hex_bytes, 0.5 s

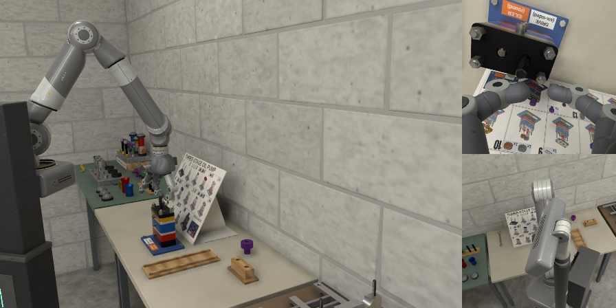R -272 480 1501, 0 100 0, -64 0 76, 21, tips 0 -23 158, 30 123 159, 0 20 160, -30 124 157. Base. Camera 645, -1 21 98, 100 3 0

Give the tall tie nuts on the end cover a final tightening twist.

7566E26DD8007F3C41DE0800800800800800800800800800800800800800800800
